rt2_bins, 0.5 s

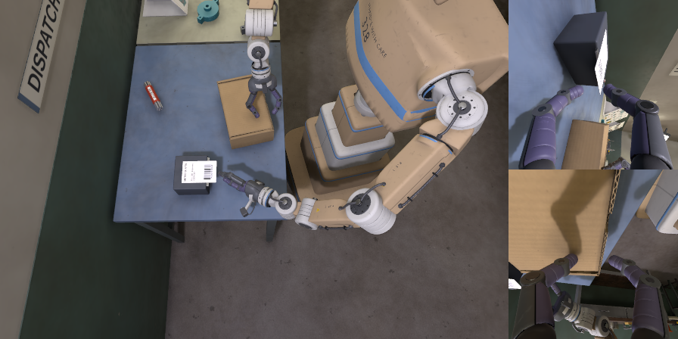R 404 -8 98, 0 42 -91, -100 0 -1, 44, tips 0 -30 146, 0 30 146. L 588 184 76, 72 -65 -26, 19 -17 97, 28, tips 0 22 146, 0 -22 146. Base. Camera 539 528 1101, -5 -32 -95, -97 22 -3

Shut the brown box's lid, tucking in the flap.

0 133 121 145 130 125 128 135 128 122 128 128 132 128 138 119 128 128 128 128 220 128 123 128 128 132 128 128 128 128
